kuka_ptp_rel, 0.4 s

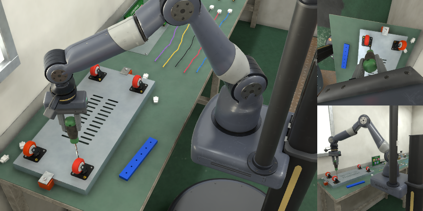R joints -37 41 69 0 70 101, 482 314 184, 0 0 -100, 90 43 1, 31. Torso joints 582. Base. Camera -57 944 1049, 27 -66 -70, -92 -39 0

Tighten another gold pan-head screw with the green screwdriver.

PTP_REL {A1 -0.04, A2 -0.07, A3 0.18, A4 -0.12, A5 -0.02, A6 -48.98}
GRIP(21.2)
